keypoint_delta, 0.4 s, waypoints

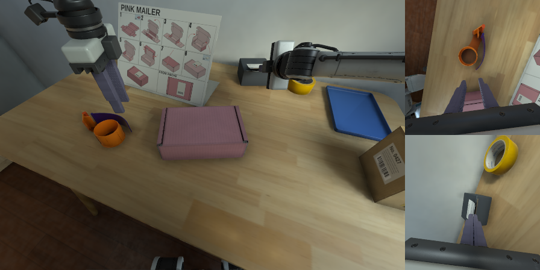R 226 314 588, 0 50 87, 0 87 -50, 0. L -218 283 350, 0 100 -1, -3 1 100, 35. Base. Head 0 50. Camera 424, 0 77 64, 100 0 0

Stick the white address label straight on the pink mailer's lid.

R492466436499496503499503499 L500500500 B500500500
